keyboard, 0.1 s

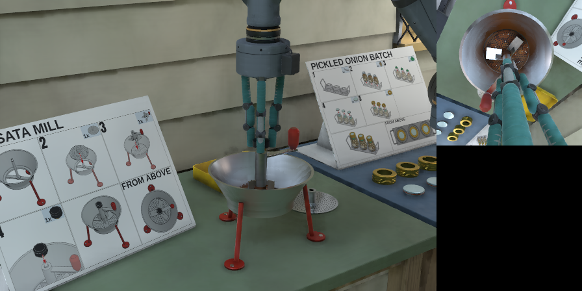R 82 402 1149, 0 100 0, -92 0 -40, 32. Base. Camera 616, 0 34 94, 100 0 0

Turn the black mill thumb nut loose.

> q7 x8
